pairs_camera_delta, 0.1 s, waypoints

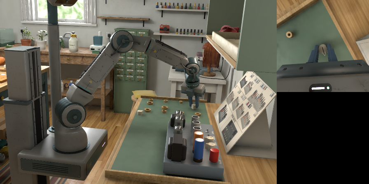R 286 64 1480, 16 83 54, 83 18 -52, 23. Base. Camera 496, 4 -96 -28

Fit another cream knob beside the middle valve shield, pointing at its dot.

position x=+1 y=-37 z=-33 rotation rx=-0.3 ry=+7.3 rz=+1.6 grip=-23 | base forward=+0 left=+0 turn_left=+0.0
